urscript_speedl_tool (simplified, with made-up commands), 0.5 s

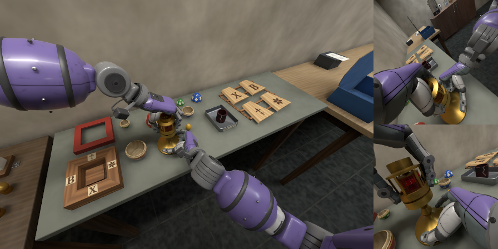R -58 460 313, -74 59 31, 38 -1 93, 49, tips 23 4 124, 18 91 125, 7 45 63, -10 43 56. L -67 363 310, 0 100 0, -93 0 -37, 50, tips 15 -15 124, 21 -79 126, 4 -81 125, -12 -73 121. Base. Head -10 49. Camera 1294, 0 75 66, 100 0 0

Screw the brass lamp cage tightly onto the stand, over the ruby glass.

right: speedl(in_tool([0.000, 0.000, 0.000, 0.00, 0.00, 0.00]), a=5)
right: rq_move(163)
right: set_thumb([0.000, 0.000, 0.000])
right: set_index([0.000, 0.000, 0.000])
right: set_middle([0.000, 0.000, 0.000])
right: set_ring([0.000, 0.000, 0.000])
left: speedl(in_tool([-0.006, 0.006, 0.000, 0.00, 0.00, 1.78]), a=5)
left: rq_move(160)
left: set_thumb([0.000, 0.000, 0.000])
left: set_index([0.000, 0.000, 0.000])
left: set_middle([0.000, 0.000, 0.000])
left: set_ring([0.000, 0.000, 0.000])
set_base([0.000, 0.000, 0.000])
set_head([0.00, 0.00])
